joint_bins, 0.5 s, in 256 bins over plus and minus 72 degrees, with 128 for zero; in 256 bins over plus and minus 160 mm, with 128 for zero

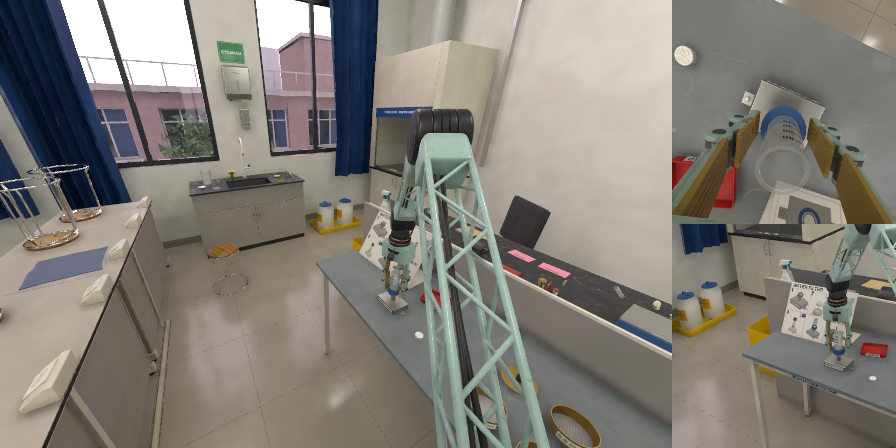R joints 36 50 92 0 39 39, 723 -498 98, 0 0 -100, 97 26 0, 70. Torso joints 165. Camera 61 166 829, 80 -44 -41, -48 -88 0

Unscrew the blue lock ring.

128 128 128 128 128 206 102 128
